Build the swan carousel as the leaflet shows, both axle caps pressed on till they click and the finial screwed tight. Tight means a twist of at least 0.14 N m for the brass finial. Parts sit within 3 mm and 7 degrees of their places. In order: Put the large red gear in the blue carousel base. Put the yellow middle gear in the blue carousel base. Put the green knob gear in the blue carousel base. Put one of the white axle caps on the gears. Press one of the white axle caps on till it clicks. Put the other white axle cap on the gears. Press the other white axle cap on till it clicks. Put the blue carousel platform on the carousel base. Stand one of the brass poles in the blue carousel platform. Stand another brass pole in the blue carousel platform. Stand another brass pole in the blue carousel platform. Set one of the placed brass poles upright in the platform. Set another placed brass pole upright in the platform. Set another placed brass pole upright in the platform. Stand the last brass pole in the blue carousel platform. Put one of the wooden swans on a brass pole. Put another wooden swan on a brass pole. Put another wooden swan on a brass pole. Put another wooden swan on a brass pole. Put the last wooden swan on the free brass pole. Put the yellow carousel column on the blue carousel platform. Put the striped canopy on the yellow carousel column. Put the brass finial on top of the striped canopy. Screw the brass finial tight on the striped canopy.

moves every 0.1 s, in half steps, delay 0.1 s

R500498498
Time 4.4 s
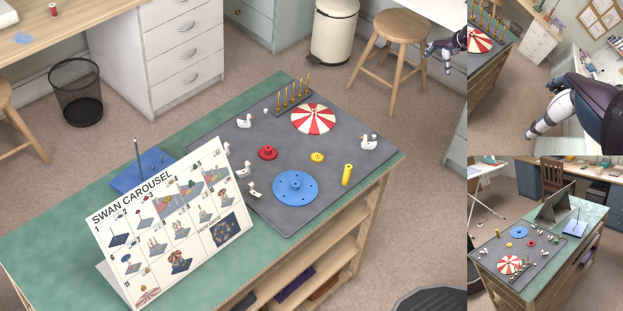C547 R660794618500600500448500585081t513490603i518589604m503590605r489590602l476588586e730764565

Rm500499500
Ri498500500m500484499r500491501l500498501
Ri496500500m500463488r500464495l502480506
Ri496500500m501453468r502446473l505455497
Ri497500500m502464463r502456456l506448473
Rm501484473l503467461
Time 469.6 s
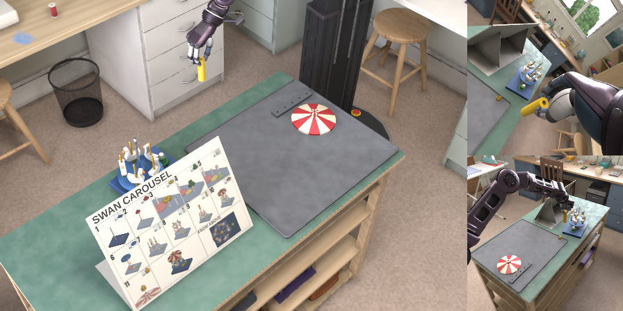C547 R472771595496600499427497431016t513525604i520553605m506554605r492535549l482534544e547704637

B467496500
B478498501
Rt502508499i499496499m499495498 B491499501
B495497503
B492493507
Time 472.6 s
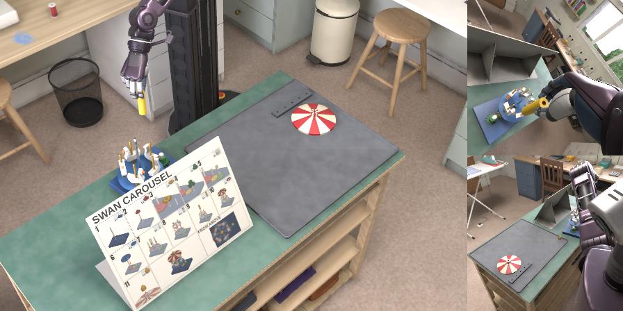C547 R434771557497600497478497403015t513525605i520553605m505553605r492535549l482534544e474703634

B491482509
B484470515
B480461519
B478459520
B480463518
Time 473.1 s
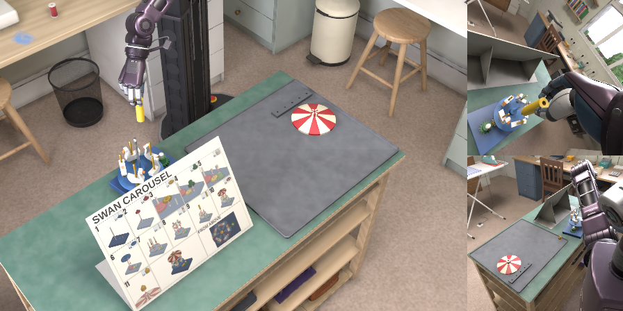C547 R432771547497600497482497402015t513525605i520553605m505553605r492535549l482534544e468704624

B486473514
B493487507
hold
hold
hold
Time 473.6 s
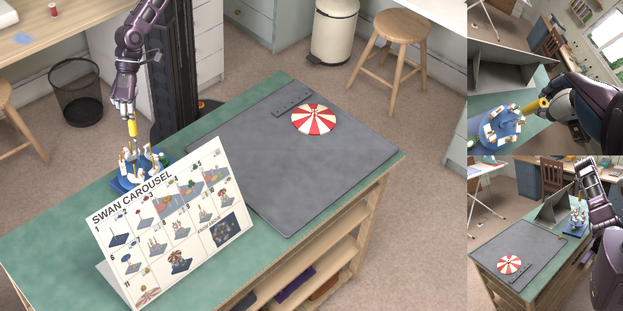C547 R430771536497600497486497401015t513525605i520553605m505553605r492535549l482534544e463703616

hold
hold
hold
hold
R498508509504500497500
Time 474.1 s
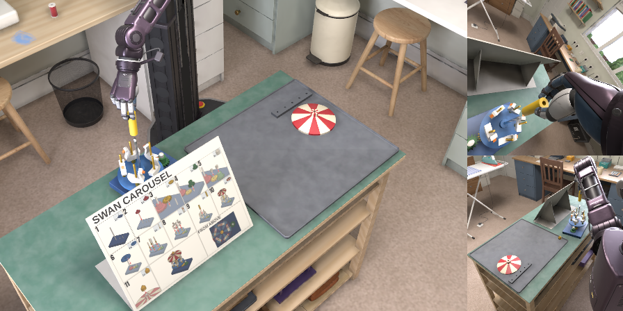C547 R430771536497600497486497401015t513525605i520553605m505553605r492535549l482534544e463704616

R492520512505500495500
R492526510505500495500
R495522507504500497500
R499514506
R503508504502500500500
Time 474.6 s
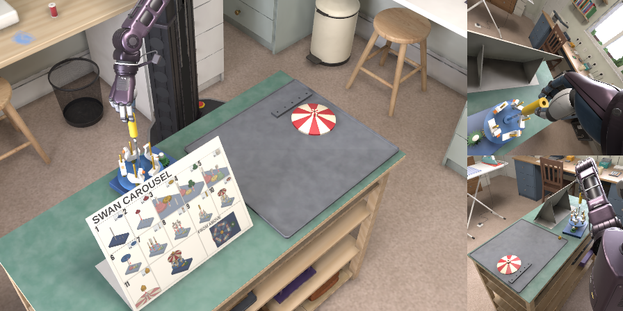C547 R428775538500600500486500401015t513525605i520553605m505553605r492535549l482534544e460706615

Rt499508498
hold
hold
R500504502
R500508502
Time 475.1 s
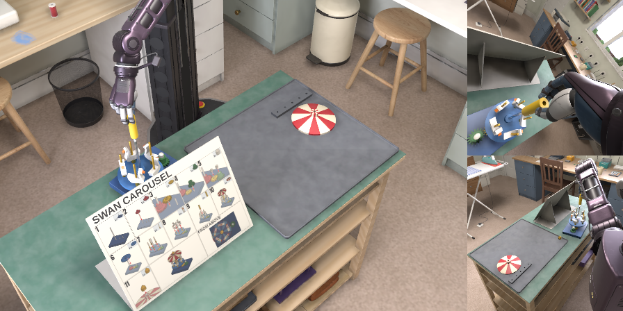C547 R428777538500600501486502401015t511525605i520553605m505554605r492535549l482534544e460707615

R500508502
R500506502498500498500
R501504504
R501504504t502508498
R503504504
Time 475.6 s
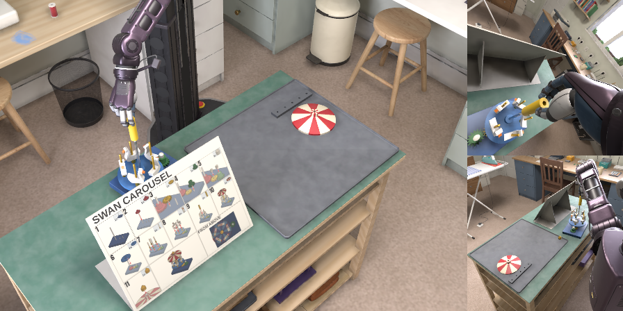C547 R428779538501600501486501401015t511525605i520553605m505554605r492535549l482534544e459708614

R502504502
Rt501507498i499497499
Rt501506498m501497499
Rr500500501
Rl501500501
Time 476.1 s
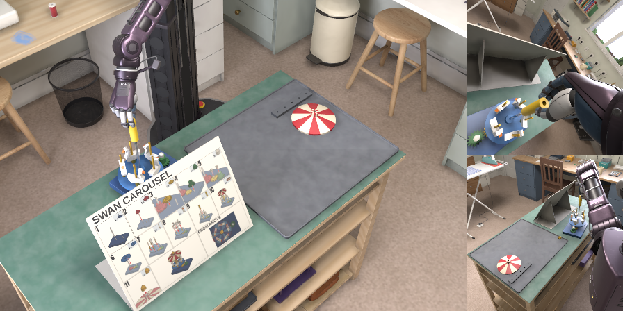C547 R428780538501600501486501401016t512525605i519553605m505554605r492535549l482534544e459708614

Ri500498499
hold
hold
R503502504
R503504506
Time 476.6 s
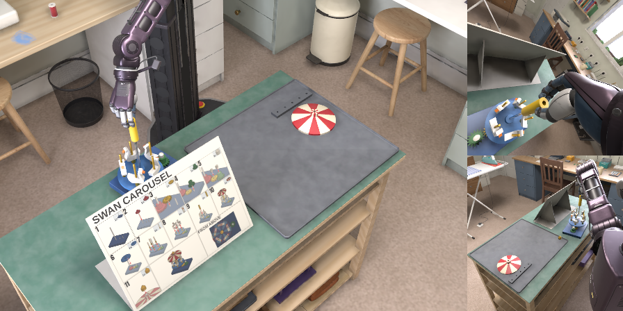C547 R428779538501600501486501401016t512525604i520553605m506554605r492535550l482534545e459708614

R501506506
R501508504
R503510504i499497500m499497499
R503510504
R503508504
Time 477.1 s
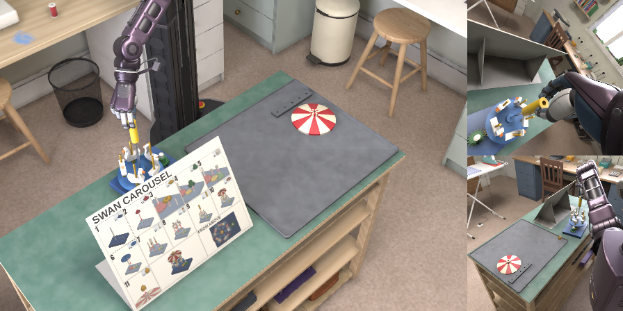C547 R428781538501600500486501401016t512525604i520553605m506554605r492535550l482534545e459709614

Rt501507498i500496499m500496499
R500500502t500506499i500497499m500497499r500500499
Ri500498499
hold
Rr500500501
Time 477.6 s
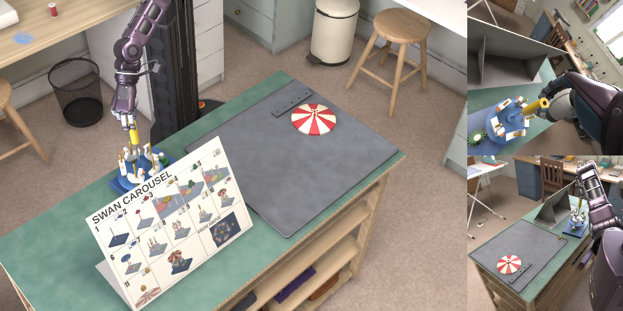C547 R428783538501600501486501401015t513525605i520553605m505554605r492535549l482534545e458709614

hold
R503498504
hold
hold
R501498504
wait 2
R503516504
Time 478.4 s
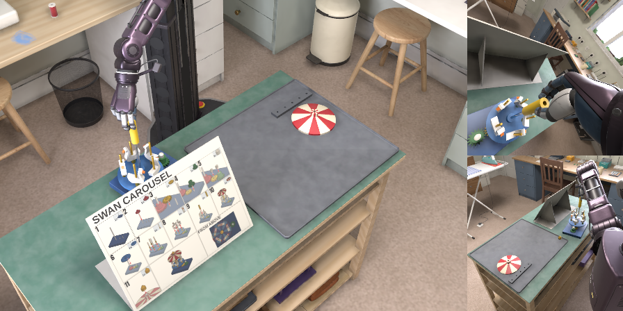C547 R428782538501600501486501401015t513525605i520553605m505554605r492535550l482534545e458709614

R503536504
R500560502
R500574502
R500582502
R503580504
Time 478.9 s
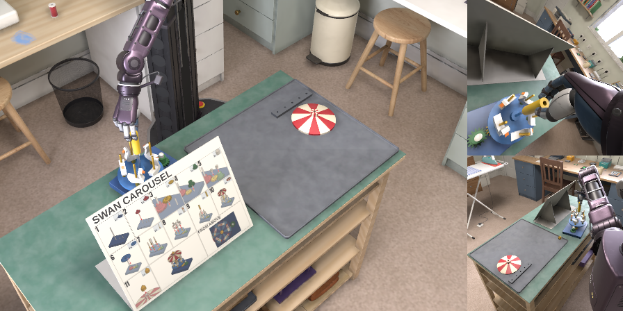C547 R428795538501600501486501401015t513525605i520553605m505554605r492535550l482534545e455715612

R501570504t500507498i499497499m500496498r500500499
R501556504t500508498
R501538504t500507498
R501524504t500506498m500496499
R501510504t500505499i500498500
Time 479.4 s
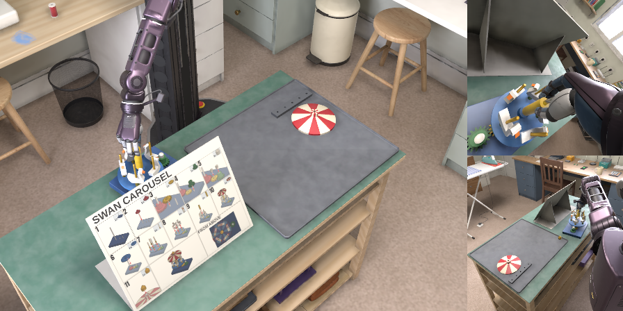C547 R428810538501600501486501401015t512526605i519553605m505554605r492535550l482534545e450726611

R501502504
hold
hold
Rt500505499m500498499
R503496504t500502500i500499500m500499500
Rt500499500i500501500m500501500
